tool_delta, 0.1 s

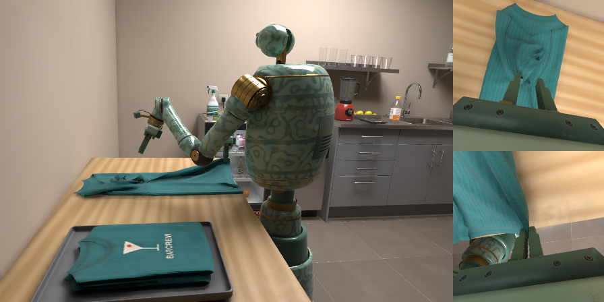R 20 442 1621, 2 99 -10, -18 10 98, 6. L -348 360 1410, -42 90 -8, -19 0 98, 30. Base. Camera 523, 1 24 97, 100 -5 0

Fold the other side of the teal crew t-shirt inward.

R500509498500500500501 L500500500 B500500500
